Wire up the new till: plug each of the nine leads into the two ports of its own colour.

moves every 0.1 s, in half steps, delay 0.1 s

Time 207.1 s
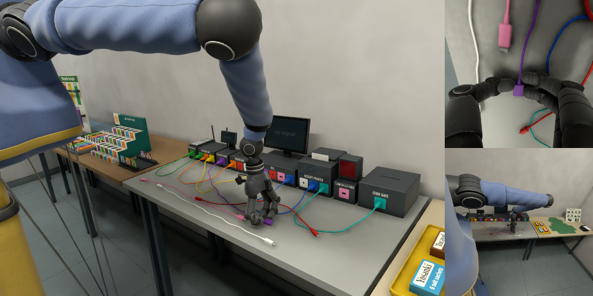C518 R520639476509599493566500575017t500479658i515516660m485520659e499487397

Rt500496500m500504501
Rt500498500i500505501
Rt500500499i500503501m500499500
Rt500501500
R498496501
R498488501
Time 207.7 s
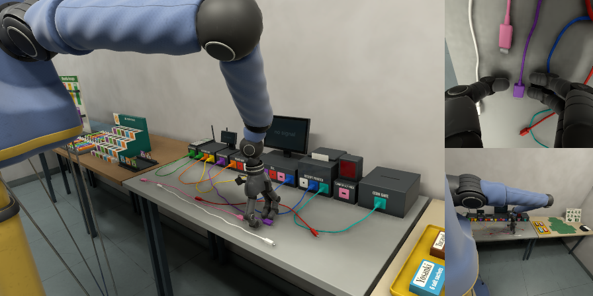C518 R520639476509599493565500576031t500472659i515527660m485526660e499487397

R497478499
R502464495505500496500i500499500
R507456491512500493500i500498500
R510460486514498493500
R508472486513498495500
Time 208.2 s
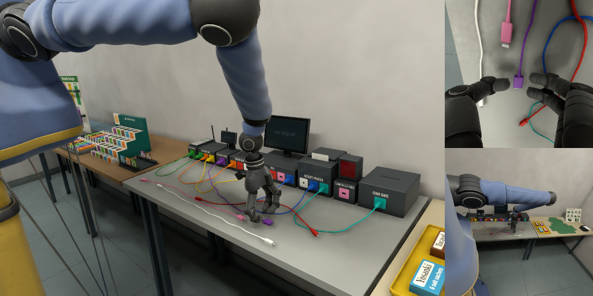C518 R522632475512599498565494575031t500473659i515526660m485525660e497481393

R505486492
R501494497504500499500
hold
hold
R496504501500502500500
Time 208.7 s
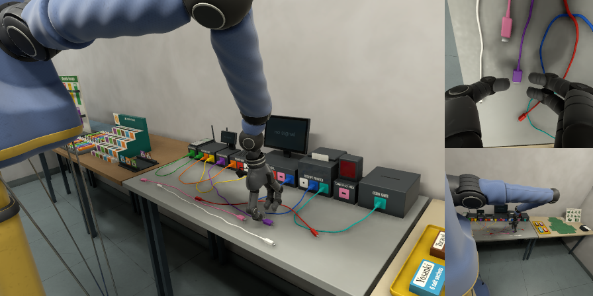C518 R523630474514599503564489576030t500473659i515526660m485525660e495474390

R494512502500504500500
R493524505500506500500
R493530505500506500500
R493532505500506500500
R495528504
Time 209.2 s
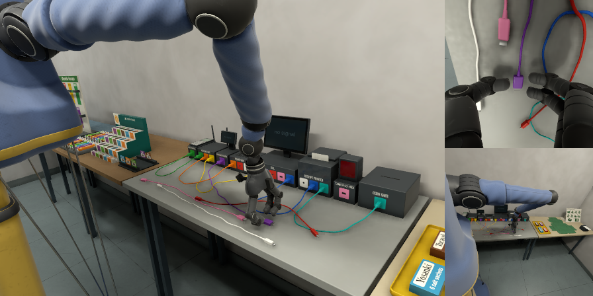C518 R522636475513599502568490573030t500473659i515526660m485525660e496478391

R496518501
R496508500
R497502499
hold
hold
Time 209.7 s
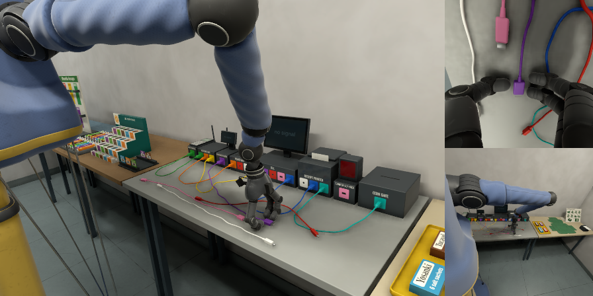C518 R522639475513599502568490572029t500474658i515526660m485525660e497481393

Rt500503501i500495500m500495500
R498502501499500498500
Rt500503501i500495500m500495500
Rt500502501i500495500m500495500
Rt500502501i500495500m500495500
Rt500502501i500495500m500495500
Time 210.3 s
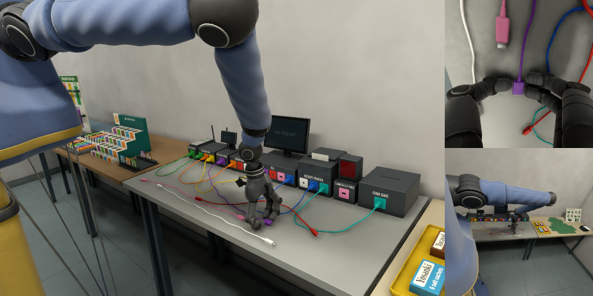C518 R522639475513599501568490572020t500477657i515520660m485520660e497482393

Rt500498501i500495500m500500499
Ri500495500m500501500
R498500501i500495500
Ri500495500
Ri500495500
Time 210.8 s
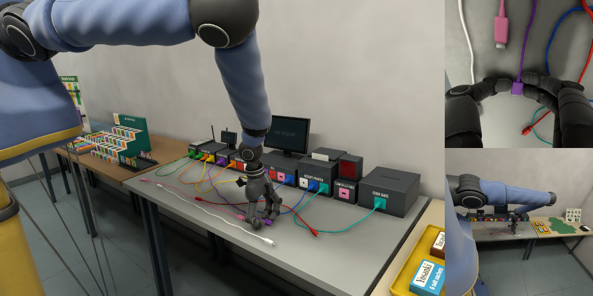C518 R522639475514599501568490572016t500477657i515512660m485518660e497482393

Rt500501501i500501500m500499500
Rt500509498i500495497m500493497
Rt500516493i500489493m500487493
Rt500520489i500484490m500483490
Rt500520489i500484491m500483491
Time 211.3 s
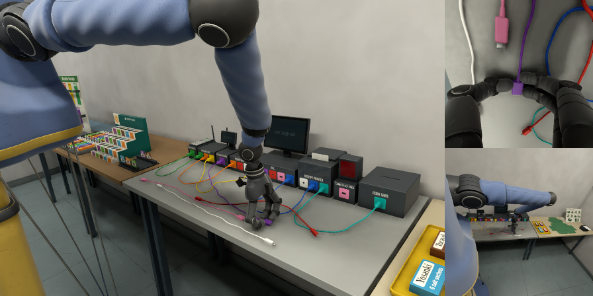C518 R522639475514599501568490572012t500479657i515510659m485517660e497482393

R498496501
R498488501m500483492
R498474505t500520488i500484491
R498458511500498500500m500482491
R493446526500490500500
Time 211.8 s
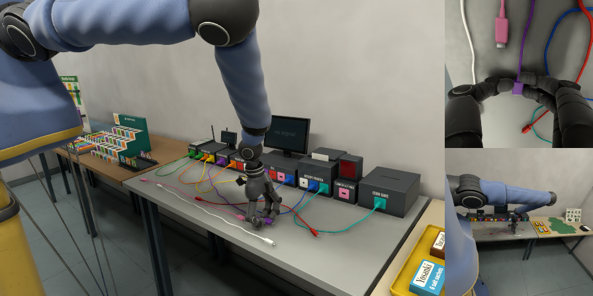C518 R522637475514599501568490572010t500480658i515509659m485517660e497480392

R487440545500478500500
R484446566500464500500
R479458582500450500500
R475472594500438500500
R473482600501434502500
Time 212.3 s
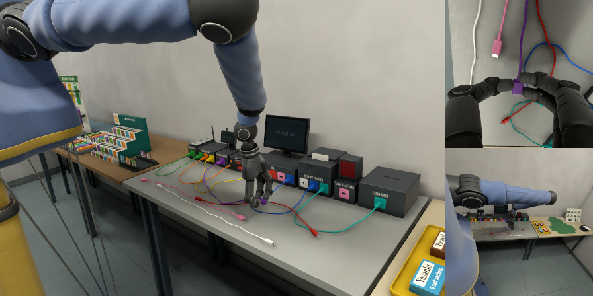C518 R519625489513599505548489587010t500480658i515509659m485516660e498481394

R477490600501432502500e520550544
R481494599500432500500e522552554
R486494601500432500500
R493498601500434500500
R503502601500434500500
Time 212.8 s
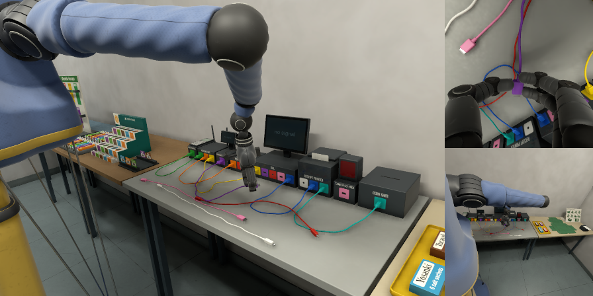C518 R514623515507599511490490599010t500480658i515509659m485516660e503494406

R512506600500434500500
R518510596500438500500
R522516588499444498500
R524522576501458497500
R523524562502476499500
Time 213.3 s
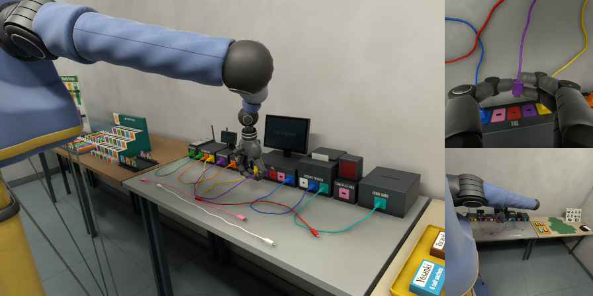C518 R518626540500599513438490578010t500480658i515509659m485516660e508509426

R518520542500490500500
R510514528
R506506515
hold
R500496500501500497500
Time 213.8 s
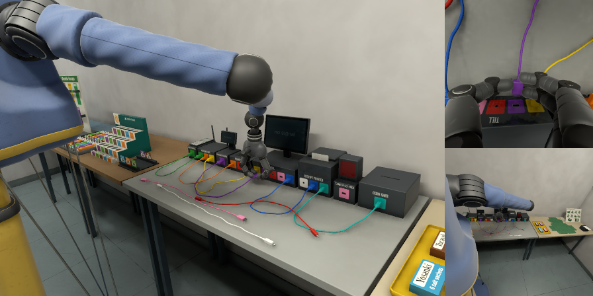C518 R522631551498599513430489570010t500480658i515509659m485516660e509516437

Re503494501
hold
hold
hold
R507496508496498501500
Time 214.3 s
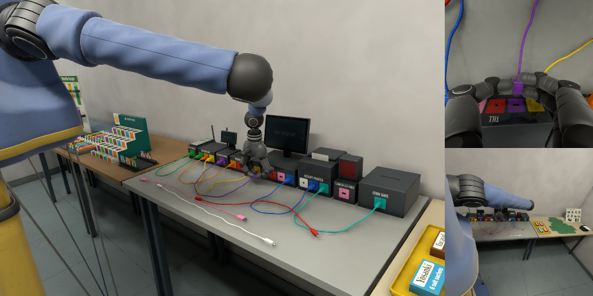C518 R523631551499599513429490570010t500480658i515509659m485516660e509515437

R514496516494498502500
R519496523494498502500
R516498520
R512498515
R508498510
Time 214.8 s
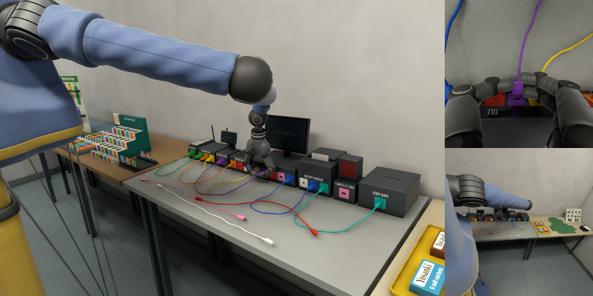C518 R527631555497599510429491569010t500480658i515509659m485516660e510517444

R506496511
R506498511501500497500
R509498512t500521488i500484491m500482491
R511498513
R511498513
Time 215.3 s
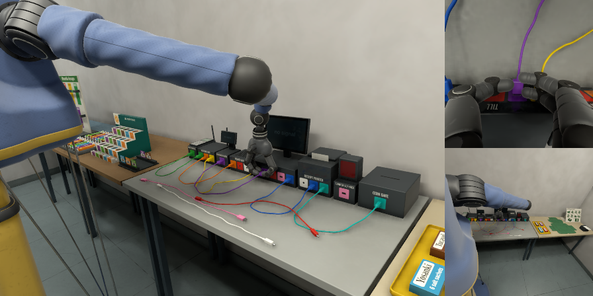C518 R528631556497599510428491569010t500480658i515508659m485516660e510518446

R511498513
R509498512
R502498506
R498498501
R495498498
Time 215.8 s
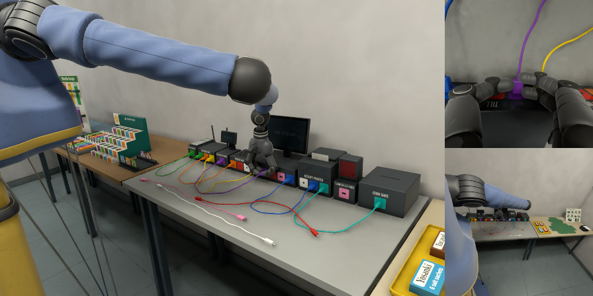C518 R529631557498599511428491569010t500480659i515509660m485516660e510518446

R495498498500500500500
hold
hold
Rt500522487
R496496500t500516491i500491493m500488493
Rt500504498i500505498m500499498
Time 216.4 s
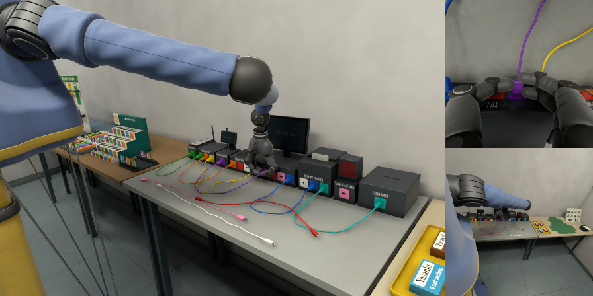C518 R529631557498599511428490569010t500480659i515508660m485516660e510518445

Rt500495501i500514500m500507500
Rt500494501i500515501m500508500
Rt500493500m500508500
Rt500497499m500506500
Rt500500499i500501500m500505501
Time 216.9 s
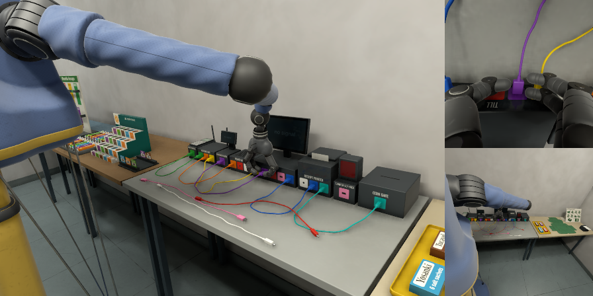C518 R529631557497599511428490569027t500474659i515524660m485523659e510517445

R497496499
R495486498
R486476492499496498500
R470466481499484498500m500499501
R448464470499470498500m500498500
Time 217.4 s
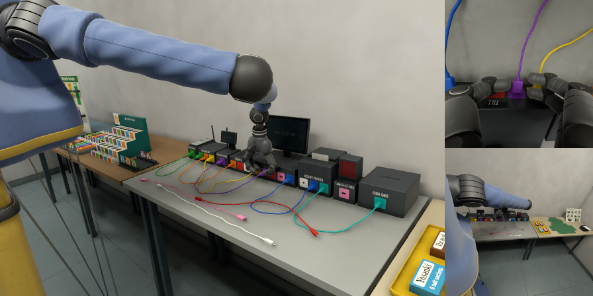C518 R527628556498599511427491567029t500474658i515524660m485527660e510516444

R433470459499454498500m500497500
R422480456499442498500
R418486458500436496500
R417490460500434496500
R415492461501432497500
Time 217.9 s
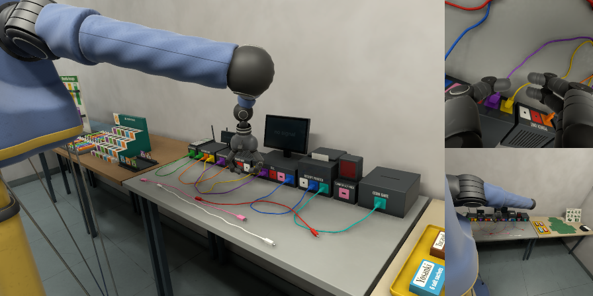C518 R509623546497599510404495527027t500474658i515524660m485524660e510511435

R414494464500432500500
R413496466501432497500
R414498468501432497500e498490482
R412502469504432499500e496492484
R413502472504434499500e497496486
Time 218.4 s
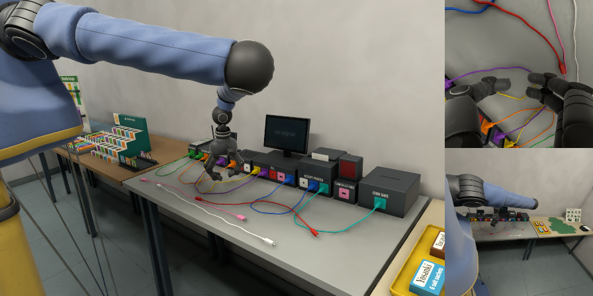C518 R487622537495600508406498466027t500474658i515524660m485524660e508509428

R412508471502436499500
R415514472503440501500
R420524474503454501500
R430528477503472501500
R449522483500488500500
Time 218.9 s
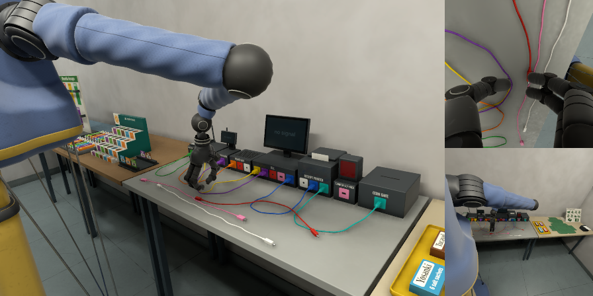C518 R466627530492599507434500425027t500474658i515524660m485524660e508510427

R465514487500496500500
R483504495
R493500498
hold
hold
R512500491497500499500t500501499i500498499m500499499
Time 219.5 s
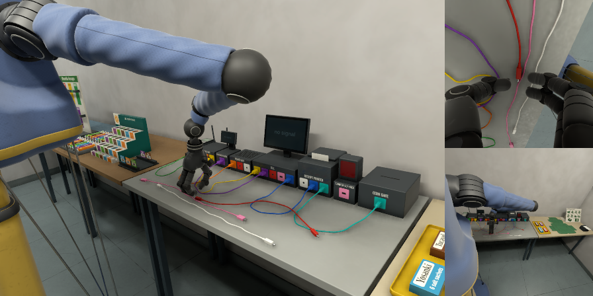C518 R461630528491599507436500423027t500474658i515524660m485524660e507513427

R529504481497500497500t500506497i500494497m500494497
R548510469495502493500t500501499i500498499m500498499
R556516462493502492500t500506498i500495498m500494498
R546526468493500494500t500500502i500500502m500500502
R527534481496500495500t500503500i500497500m500498500
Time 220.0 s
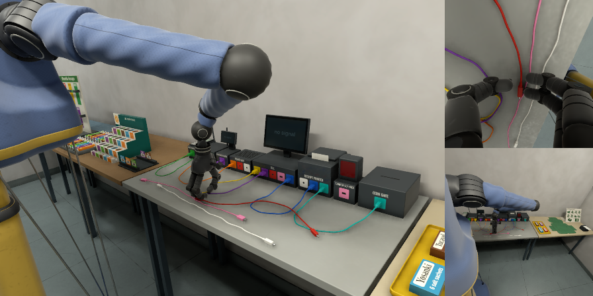C518 R471633521495600503436499423017t500479656i515519658m485519658e506510423

R508532493t500498502i500502502m500502502
R497524497
R487512499i500502501
R477504500m500501500
R467502510
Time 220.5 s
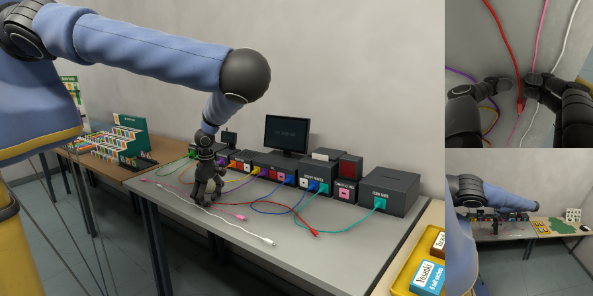C518 R473639519497600502436499423019t500478658i515519659m485520660e506513423

R463500522i500503502
R462500529503500501500
R464500528503500503500i500503503m500501501e502512516
R473502519507500508500i500503503e499496498
R481502511510500511500m500501501
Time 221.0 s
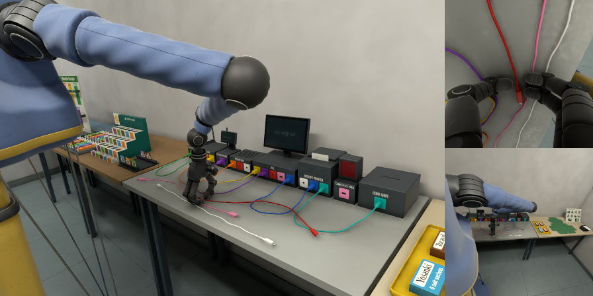C518 R465639525495600503436499423020t500478659i515520659m485521660e506517428

Ri500504503
hold
Ri500505504
Rm500500499
R494502502503498501500
R492502503503482501500i500505505
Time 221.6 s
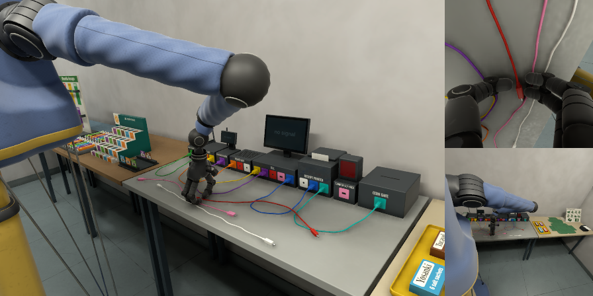C518 R464639526491599506436499423020t500478659i515520659m485521660e506515426

R489502506503466501500i500505505
R486504507502464499500
R486504509502472499500i500504504
R488504507
R491506505503494501500
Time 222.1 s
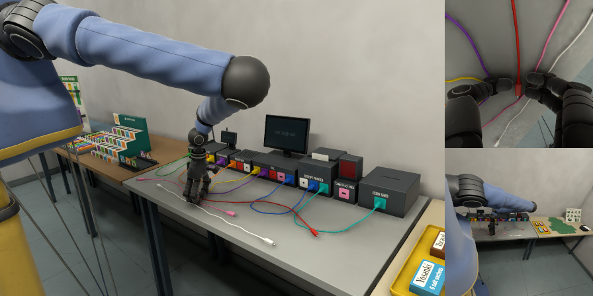C518 R462639527490599504457499410022t500478659i515523661m485521660e506517429

Ri500502503
Ri500501503
Rt500504500i500496501m500496500
Rt500505500i500495500
Ri500499500m500496500
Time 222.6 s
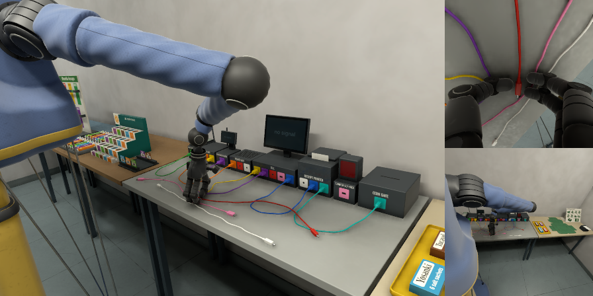C518 R462639527489599503458499409019t500480659i515523660m485519660e506517430

R495504504t500503500m500495500
Rt500503500
Rt500503500i500501501m500495500
Rt500499500m500499500
Rt500506496i500494499m500494497
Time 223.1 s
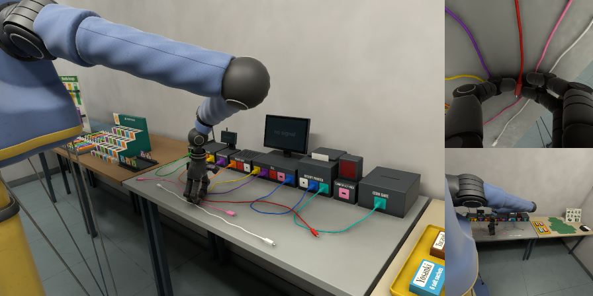C518 R462639527489599504458499409012t500484659i515523659m485514660e506517430

Rt500513491i500487495m500488493
R494502502502502499500t500518488i500483493m500485491
R496500501t500517489i500487495m500484491
R498492501t500517489m500483491
R498484501t500518489i500490496m500482491
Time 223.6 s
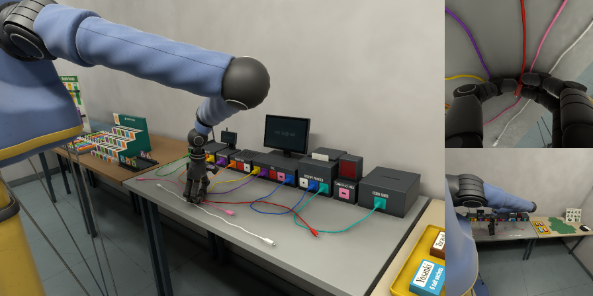C518 R461640527489599504457499410005t500486657i515514656m485514660e506517429

R502468506500502500500t500518488
R507454512500508500500t500519487i500489495m500481490
R514444527500520500500
R520444537500534500500
R528452547500550500500
